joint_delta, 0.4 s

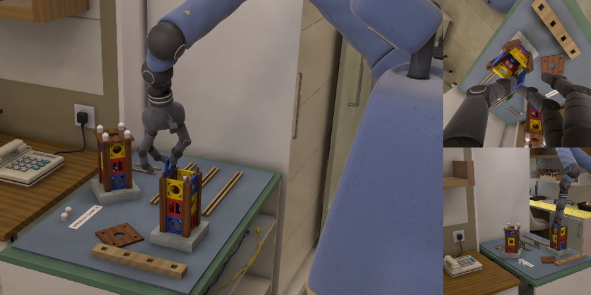R joints 128 10 -122 111 -69 25 126, 677 -14 253, 5 -23 -97, 55 82 -16, 22, tips 0 -12 177, 15 57 178, -15 8 177. Torso joints 649. Base. Camera -288 1128 930, 53 -75 -39, -81 -58 4

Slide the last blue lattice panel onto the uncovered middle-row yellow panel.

R487489490494504495501485t500502499i500500500m500496497 T501 B500500500
